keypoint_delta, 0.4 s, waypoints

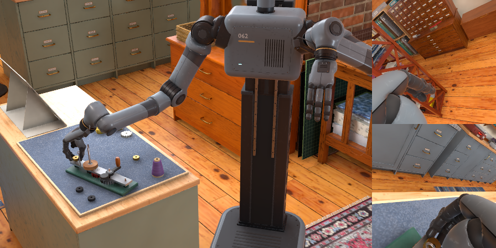R -459 1022 1753, 0 100 0, -96 1 28, 19, tips 17 29 123, 25 65 124, 6 66 124, -13 40 62. L 353 652 1368, 1 100 0, 28 0 96, 96, tips 17 13 122, 29 -106 123, 6 -107 125, -18 -107 121. Base. Camera 1094, -1 45 89, 100 3 0

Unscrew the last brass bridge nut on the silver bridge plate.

R500500500484500521515500482t501511497i500495499m500495498r500500495 L500500500 B500500500
